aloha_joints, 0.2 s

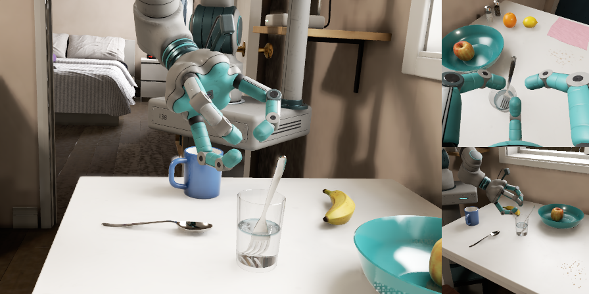R joints -26 -2 43 88 83 39 5, 493 417 180, 22 81 -55, 78 -49 -40, 37, tips 0 -28 160, 24 14 161, -24 14 161. Camera 1049 768 337, -79 -56 -23, -59 81 6
[-0.450, -0.032, 0.756, 1.534, 1.455, 0.686, 0.090, 0.20, 0.000, -0.028, 0.160, 0.024, 0.014, 0.161, -0.024, 0.014, 0.161]

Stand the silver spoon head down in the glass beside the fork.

[-0.476, -0.016, 0.647, 1.593, 1.264, 0.642, 0.414, 0.20, 0.000, -0.028, 0.160, 0.024, 0.014, 0.161, -0.024, 0.014, 0.161]
